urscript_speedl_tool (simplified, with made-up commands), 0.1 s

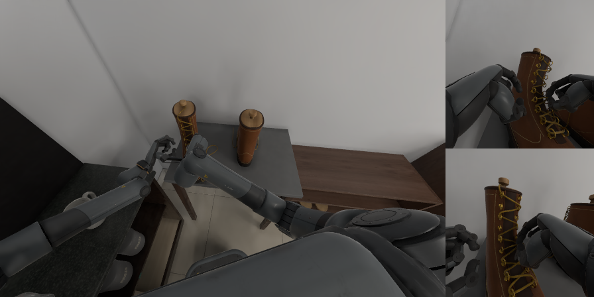R -129 496 451, -28 72 64, 49 -47 74, 0, tips 17 40 108, 24 50 109, 6 44 66, -13 42 58. L -213 506 442, 84 29 46, 27 50 -82, 3, tips 17 -32 108, 25 -60 109, 6 -44 75, -13 -40 67. Base. Camera 630, 0 76 65, 100 0 0

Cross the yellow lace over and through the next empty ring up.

right: speedl(in_tool([0.012, -0.013, 0.012, 0.03, 0.06, 0.00]), a=5)
right: rq_move(255)
right: set_thumb([0.000, 0.000, 0.000])
right: set_index([0.000, 0.000, 0.000])
right: set_middle([0.000, 0.000, 0.000])
right: set_ring([0.000, 0.000, 0.000])
left: speedl(in_tool([0.004, 0.000, 0.004, -0.02, 0.08, -0.17]), a=5)
left: rq_move(247)
left: set_thumb([0.000, 0.000, 0.000])
left: set_index([0.000, 0.000, 0.000])
left: set_middle([0.000, 0.000, 0.000])
left: set_ring([0.000, 0.000, 0.000])
set_base([0.000, 0.000, 0.00])
